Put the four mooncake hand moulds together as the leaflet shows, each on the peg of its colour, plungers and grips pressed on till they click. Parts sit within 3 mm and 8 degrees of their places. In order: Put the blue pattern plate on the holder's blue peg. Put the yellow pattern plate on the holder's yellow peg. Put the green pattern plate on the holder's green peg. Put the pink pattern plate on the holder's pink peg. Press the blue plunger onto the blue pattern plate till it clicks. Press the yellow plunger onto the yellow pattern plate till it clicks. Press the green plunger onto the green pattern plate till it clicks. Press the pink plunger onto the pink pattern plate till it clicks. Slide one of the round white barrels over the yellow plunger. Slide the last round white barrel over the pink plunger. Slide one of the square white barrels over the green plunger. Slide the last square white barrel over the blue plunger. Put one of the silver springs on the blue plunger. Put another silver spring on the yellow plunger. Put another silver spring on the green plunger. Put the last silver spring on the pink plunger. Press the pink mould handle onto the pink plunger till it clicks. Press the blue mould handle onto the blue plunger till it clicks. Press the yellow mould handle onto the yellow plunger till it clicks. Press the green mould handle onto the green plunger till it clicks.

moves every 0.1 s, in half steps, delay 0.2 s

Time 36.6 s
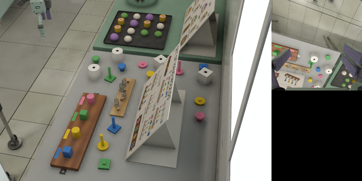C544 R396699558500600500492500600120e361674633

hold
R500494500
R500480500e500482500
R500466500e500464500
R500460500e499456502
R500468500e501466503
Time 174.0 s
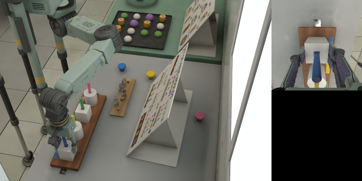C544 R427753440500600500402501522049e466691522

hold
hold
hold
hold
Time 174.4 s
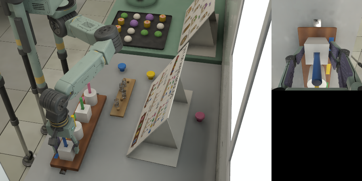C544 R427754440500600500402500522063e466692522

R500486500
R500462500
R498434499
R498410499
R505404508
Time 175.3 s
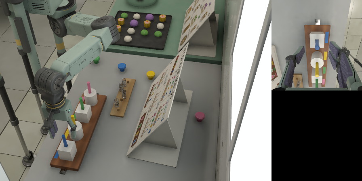C544 R428731443500600499402500522063e465681525

R561500588502498501500
R560504590
R559506587502498501500
R559506587
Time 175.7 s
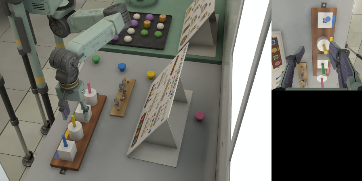C544 R439726459501600499402501521063e477677541

R559508587503498499500
R558510586
R561510588502498501500
R559516587502498501500
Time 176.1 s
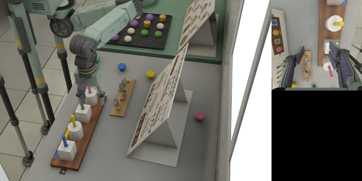C544 R452727478501600499402501520063e488676561

R557526584502498501500
R550540572502498501500
R538554556
R526558539
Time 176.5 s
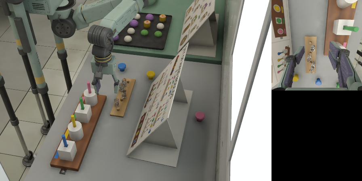C544 R465731497501600499402501519063e494679582

R511548516
R502532504
R500514500
Re501506498
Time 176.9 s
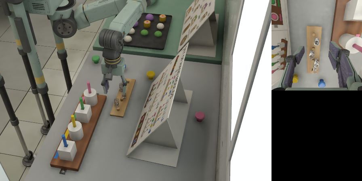C544 R470742505500600500402500518063e496685592

hold
hold
R500520500500498500471
R500540500
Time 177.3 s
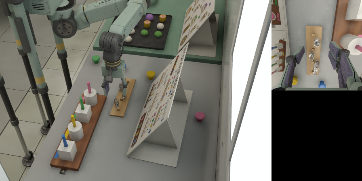C544 R470744505500600500402500518063e497687592

R500552500
R500554500
R500548500
R500534500
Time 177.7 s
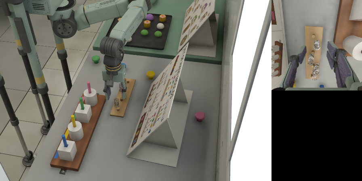C544 R470751505500600500402500517049e498690592

R500516500
R500504500
hold
hold
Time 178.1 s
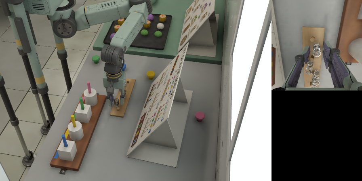C544 R470758505500600500402500518034e499693591

R500500500500500500481
hold
hold
hold
hold
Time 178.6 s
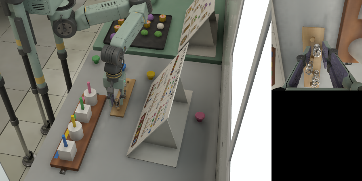C544 R470758505500600500402500518025e499693591

hold
R500484500
R498458499500500500496
R490436485
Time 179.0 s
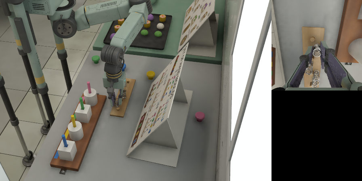C544 R470758505500600500402500518018e499693591

R474426461
R458430437
R448444424
R441454415
